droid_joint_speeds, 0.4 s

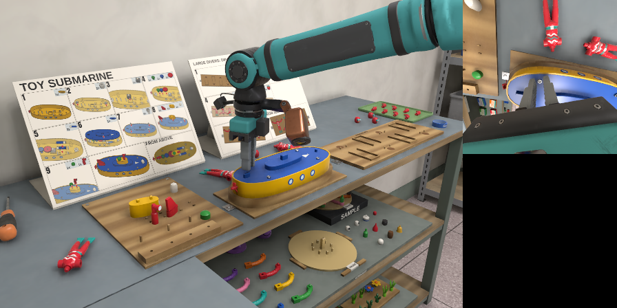R joints 3 6 102 0 72 171, 710 -31 69, 0 0 -100, 12 -99 0, 15. Base. Camera 255 755 460, 50 -78 -38, -84 -54 -1

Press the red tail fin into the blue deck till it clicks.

[0.00, -0.01, -0.04, 0.00, 0.06, 0.01, 0.86, 0.000, 0.000, 0.000]
